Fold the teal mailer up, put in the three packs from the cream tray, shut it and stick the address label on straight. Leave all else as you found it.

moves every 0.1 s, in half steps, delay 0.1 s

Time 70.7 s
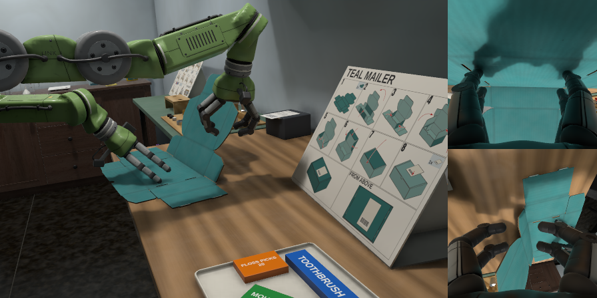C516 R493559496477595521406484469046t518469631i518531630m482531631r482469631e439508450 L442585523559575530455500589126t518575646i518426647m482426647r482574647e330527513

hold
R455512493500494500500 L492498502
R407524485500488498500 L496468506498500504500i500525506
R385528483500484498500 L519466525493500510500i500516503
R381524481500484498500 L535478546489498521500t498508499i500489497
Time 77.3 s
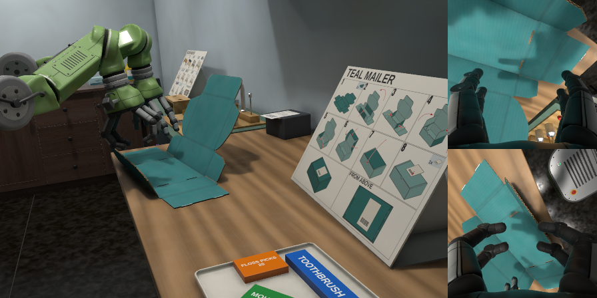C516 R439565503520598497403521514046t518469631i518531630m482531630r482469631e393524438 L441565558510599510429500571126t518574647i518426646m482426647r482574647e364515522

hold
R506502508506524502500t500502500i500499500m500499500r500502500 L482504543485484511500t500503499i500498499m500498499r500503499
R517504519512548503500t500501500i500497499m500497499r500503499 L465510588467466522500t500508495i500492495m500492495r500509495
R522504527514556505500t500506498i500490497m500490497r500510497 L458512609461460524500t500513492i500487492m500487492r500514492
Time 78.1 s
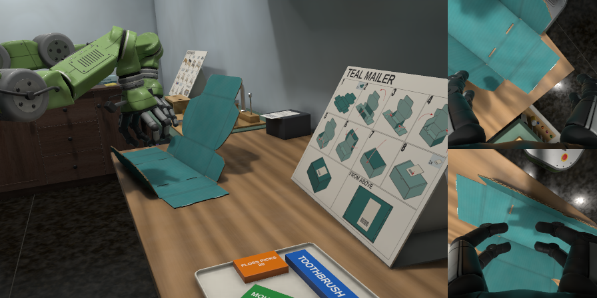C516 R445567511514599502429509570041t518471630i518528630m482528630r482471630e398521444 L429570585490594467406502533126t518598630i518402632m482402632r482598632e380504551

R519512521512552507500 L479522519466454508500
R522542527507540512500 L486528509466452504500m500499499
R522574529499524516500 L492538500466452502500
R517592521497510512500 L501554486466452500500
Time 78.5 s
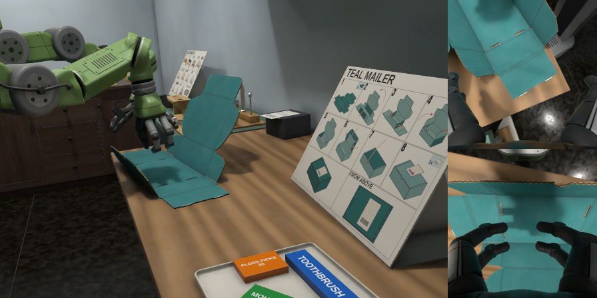C516 R449576517506600502453501588042t518471631i518529630m482529630r482471630e404520451 L426576587503581441400501497126t518600627i518398629m482398629r482603629e380501565

R509594510498502506500 L508564471468458498500
R500568500 L507540476482474497500
R498540496 L505512484
R498526496 L512502469
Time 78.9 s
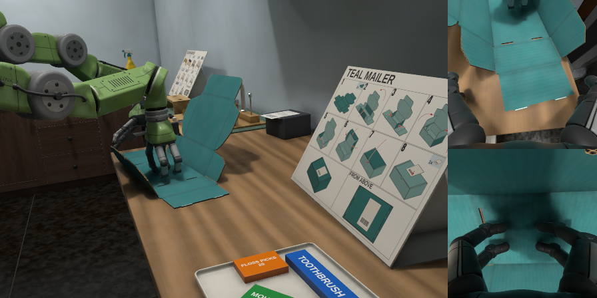C516 R451591519503600501454501589042t518471631i518529630m482529630r482470630e406524454 L428585583517571431403500476126t518600627i518398629m482398629r482603629e378506569

R498524496 L517502451500502500500
R498524496i500501502 L499504448
Rm500501501 L475504455500498500500
Rt500500502i500502503 L462504462500494500500
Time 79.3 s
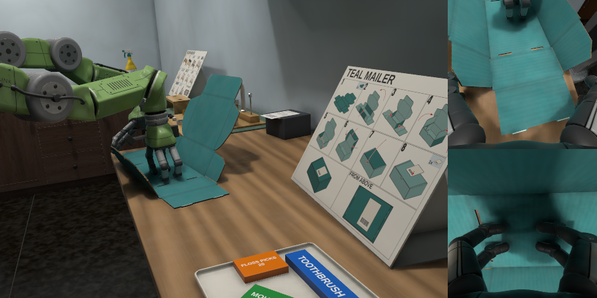C516 R451592519504600502454500589042t518471629i518528628m482529630r482470630e406525454 L428586574517571432403500477126t518600627i518397628m482398629r482603629e377508562

R498522494t500500503 L462504462498490500500
Ri500503504r500501502 L476506461498480502500
Rm500502502 L500502464498472502500
L522502467498476502500i500502502
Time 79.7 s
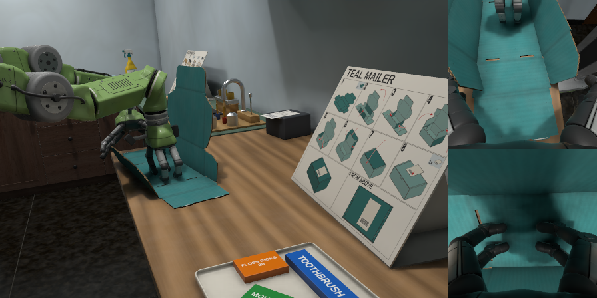C516 R451592519503600502454500589042t518471629i518528629m482529630r482470630e406525454 L423586566528571436408501461126t518600627i518397628m482398629r482603629e365513548

Rt501499503i500503504m500502502 L538504468498484500500
Ri500503505 L540504470498492500500
Ri500504505 L534504468
Rt500499503 L532506464500498500500t500501500
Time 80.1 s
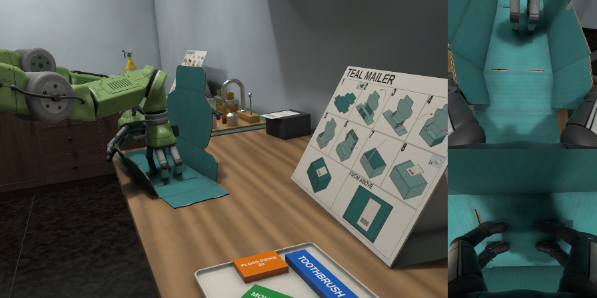C516 R451592519504600502454500589041t519470630i518528630m482529631r482471631e406525454 L430586559532570437411500454126t518601627i518397628m482398629r482603629e365514543

Rr500500501 L526506464
Ri500506505m500503502 L517506475i500502501
hold
Rt500499503i500506505 Li500502501
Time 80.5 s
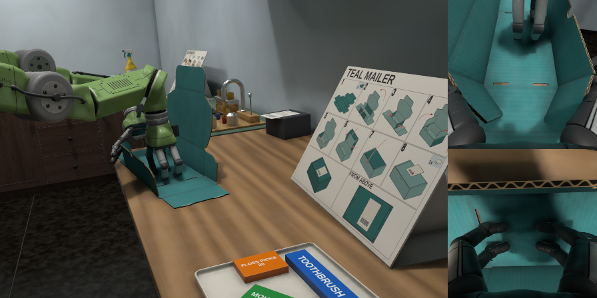C516 R451591519503600502454500589041t519471630i518528630m482529631r482471631e406525454 L434586555533571437411500454126t518602627i518399629m482398629r482603629e366515541

Ri500507505 Lt500499500
Rt499499503m500503501 Li500501500m500503502r500496502
L502502496i500499500m500510506r500490506
Ri500508505 L500500498m500513508r500487508e496506496
Rr500499500e496510496 L500498500m500512508r500489507e496512496
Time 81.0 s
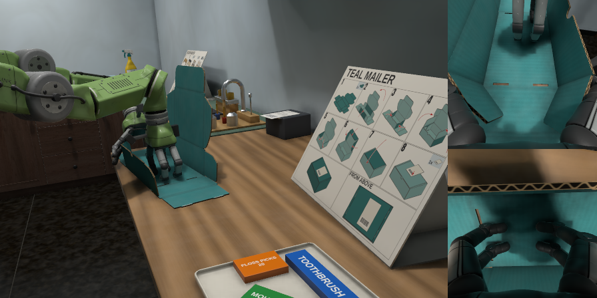C516 R451591519503600502454500589041t518471630i518528630m482530631r482471631e406524454 L434586555533570437411500454126t518600627i518400630m482404633r482596633e366515541

L500498502i500500499m500511508r500490507e496510496
Rt500498503i500508505r500498500e496508496 L500496502r500492505e498508498
Ri500509505 L500494504i500499499m500507504r500499500
L500496504t500496504i500504504m500508504r500492504
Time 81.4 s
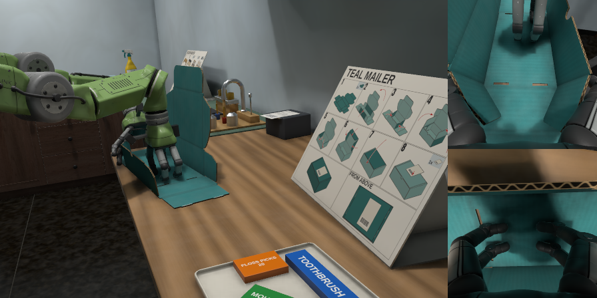C516 R451591519503600502454500589041t518471630i518529630m482530631r482470631e406525454 L433585556533571437412500453126t518600627i518401631m482417641r482585640e365517540

Rt500497503 L500496504t500494504i500506504m500509503r500491504
L498496502m500507503
Ri500510505 L498494502t500495503i500507505m500506503r500492504
Rm500501500 L498494504t500495504i500507504m500506503r500493504
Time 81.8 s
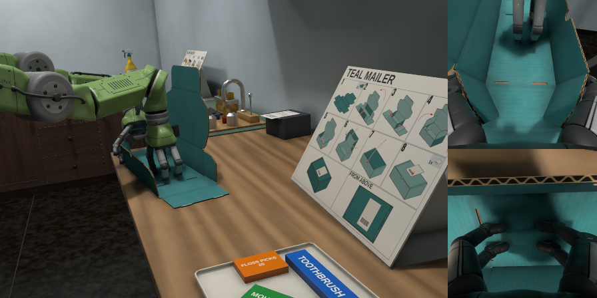C516 R451591519503600502454500589041t518472630i518529630m482530631r482470631e406525454 L433584556533571437411500454126t518594632i518406634m482424645r482576644e365516540

R496518494t500496503 Lt500494505i500509505m500509504r500492504
R496488494 L500506502t500495504i500508504r500493503
R498450494r500501500 L500514500t500494505i500508504m500509504r500493503
R501414488t500499500i500505502m500499500 L498518498t500495504i500506503m500508503r500493503
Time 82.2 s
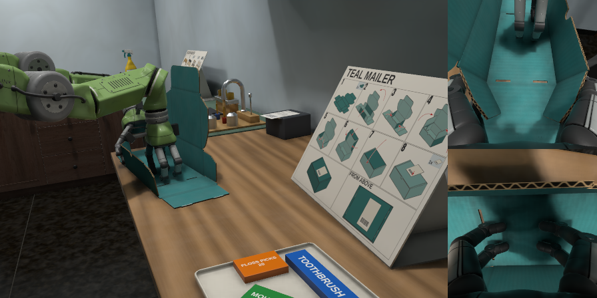C516 R451589519502600501454500589051t518468633i518536634m482531631r482470631e406524454 L433585557533571437411500454126t518589636i518413638m482429647r482571647e365516541

R502400472500500500500t500502498i500495497 L496520494t500495503i500505502r500491503
R509412447496500504500i500492496 L496520494i500505503m500507502r500487504
R518434429493500510500t500502498 L496520494t500495503i500507504m500509502r500489503
R525460412491500517500 Lt500495503i500509504m500512502r500487503
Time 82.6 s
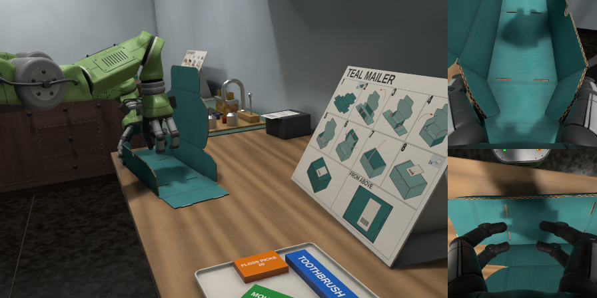C516 R452570510501600501454500589046t518470631i518532632m482530631r482471631e405517450 L433585558533571438411501454126t518584639i518416640m482430648r482572647e365516542

R522482401489498521500 Lt500493504i500511505m500515502r500484503
R510498395487498521500 Lt500491505i500513506m500517503r500481504
R494510394487500519500 Lt500490505i500514506m500519503r500478504
R480522399489500517500e493492478 Lt500493504i500510505m500515503r500482504e493536490
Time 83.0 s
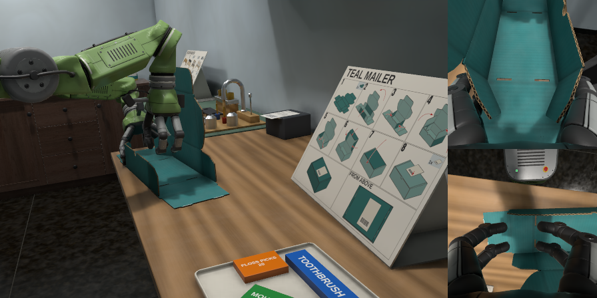C516 R454567486486599494454499589044t518470631i518530631m482530631r482471631e405512440 L434586558533571438412501453126t518581642i518422643m482432647r482572646e365516542

R469536410491498515500 Lt500496502i500505503m500512502r500485503
R456560440494498508500 Lt500497502i500503502m500509502r500488503
R452574475496498504500 Lt500498501i500502501m500508502r500490503
R470550494496500502500 Lt500499500i500501500m500507501r500491502
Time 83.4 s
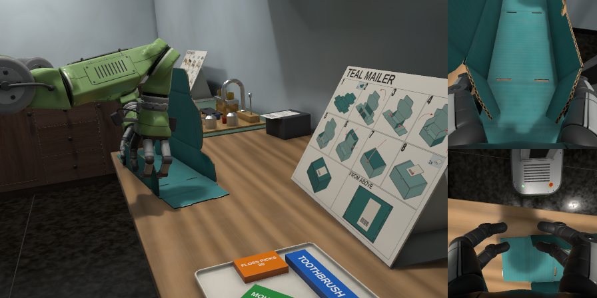C516 R446579472479597490454500589044t518470631i518530631m482530631r482471631e397517433 L433586557533571437412500453126t518581643i518420643m482430646r482572645e365520541

R490518501 Li500501500m500506501r500492502
Lt500499500i500500501r500493502
R500500500 Lt500500501i500500501m500505501
Li500501500
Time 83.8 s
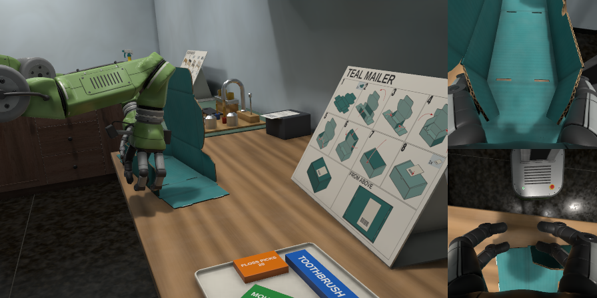C516 R445581472479597489454500589044t518470631i518530631m482530631r482471631e397518433 L434586557533571438411500453126t518582642i518418642m482430645r482573645e365520541

Lt500499500i500501500m500505502r500493502
Lt500499500
Lm500505502r500494502
hold
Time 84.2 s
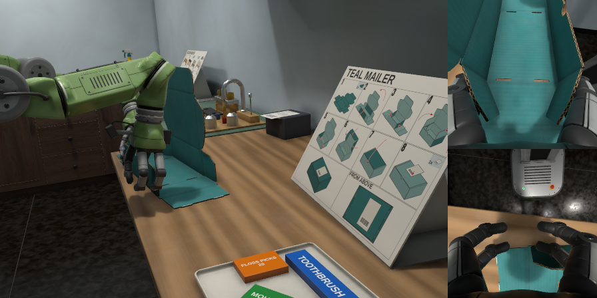C516 R445581472479597489454500589044t518470631i518530631m482530631r482471631e397518433 L433586557533571438411500453126t518582642i518418642m482430645r482572644e365520541

L500500502500500500500
hold
Lm500504501
hold
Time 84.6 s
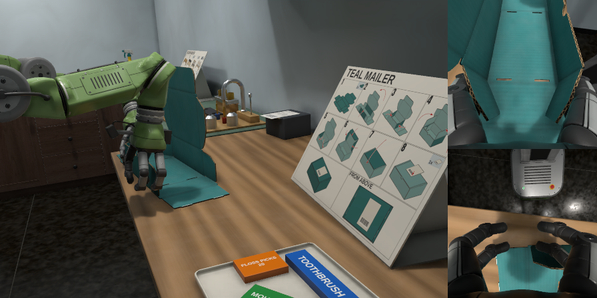C516 R445581472479597489454500589044t518470631i518530631m482530631r482471631e397518433 L434586558533571438411500454126t518582642i518418642m482431646r482572645e365520541

hold
L498498498
hold
Lr500495502
hold
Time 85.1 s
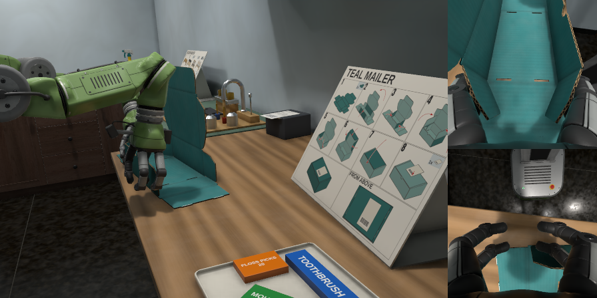C516 R445581472479597489454500589044t518470631i518530631m482530631r482471631e397518432 L434585558533571438411500454126t518582642i518417642m482431646r482572645e364520541

Lm500503501r500496501
R512504501502500496500 L498506496i500501500m500501500r500498500
R532510506506500492500 L496516492t500501500i500499500m500499500r500501500
R543508516507500488500e517524511 L494518492t500501499i500499499m500499500r500501500e498506498
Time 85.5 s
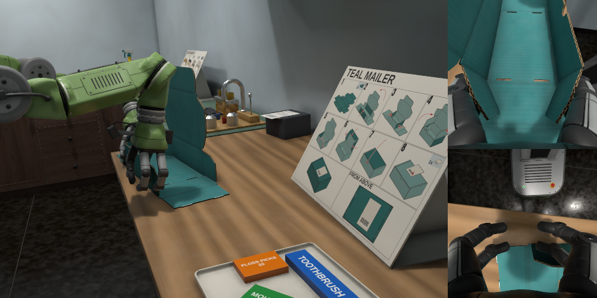C516 R448582473482598490454500589044t518470631i518530631m482530631r482471631e398520433 L434586558533571438412501453126t518582642i518417641m482430645r482572644e364520540

R548504527507500486500e508514506 Lt500502499i500498499m500498501r500502501e500506500
R544500539511500479500 Lt500503498i500498498m500498500r500503500
R539498548514500473500 Lt500504497i500496497m500496500r500506500
R531500550514500471500 L494516492498502500500t500502498i500494495m500488496r500513495
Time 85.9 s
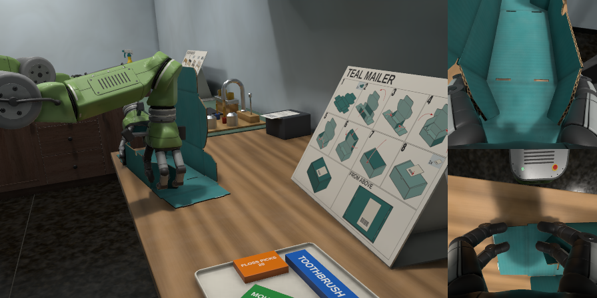C516 R457582480494600497454500589044t518470631i518530631m482529631r482471631e400522435 L434586558533571438412500453126t518585640i518414639m482429646r482573645e365520541

R527500553512500473500 Lt500499501i500494496m500484494r500515494
R515500555511500479500 Lt500497502i500495496m500483492r500516492
R501500558507500488500 L498514494t500497502m500485493r500511494
R481500555i500501500 Li500501500m500492496r500502499
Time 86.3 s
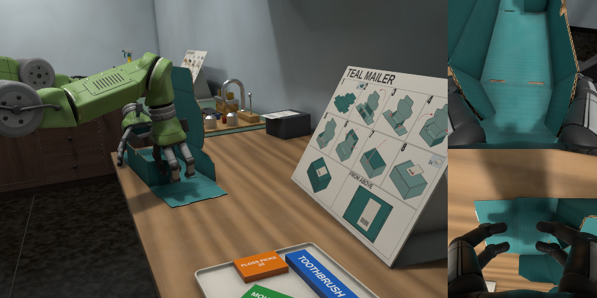C516 R462582493511599506453500588042t518470631i518529631m482529631r482471631e399526437 L433587557533571438411501454126t518584641i518407634m482415640r482588639e364520540

R463500546498502502500 Lt500495503i500502501m500501501r500493504
R450500537496502506500 Lt500492504i500507504m500515506r500483507
R448500531496500508500i500502500 Li500506504m500519509r500483508
R482498499498500504500 Lt500496502i500506504m500518508
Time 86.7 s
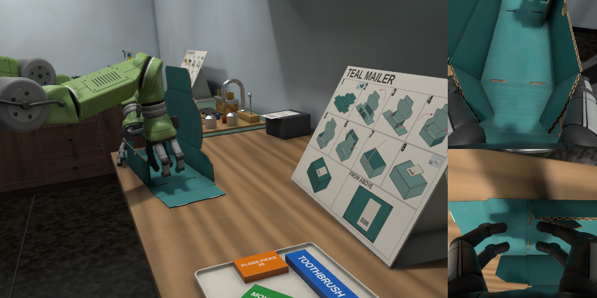C516 R454583501509600504454500589042t518470631i518529631m482529631r482471631e399525440 L433587557533571438411501454126t518579643i518410636m482414640r482585640e364520540

R532492458502500496500 Li500503502r500487506
R563482438508498492500 Li500501501m500513505
R573474438511498489500
R571474446520498495500
